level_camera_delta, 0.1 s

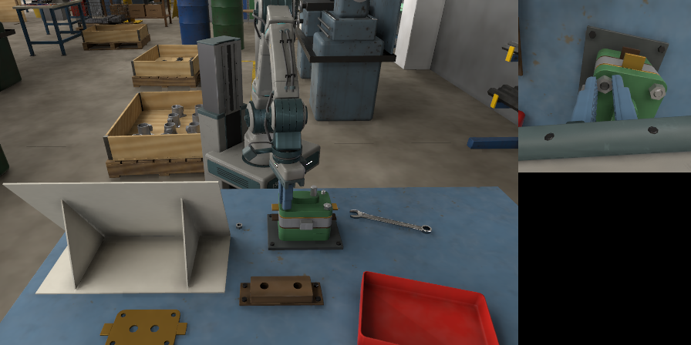R 58 511 726, 0 100 -1, -28 1 96, 16. Base. Camera 635, -1 51 86, 100 1 0

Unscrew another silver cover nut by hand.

R500500500500442500484 B500500500
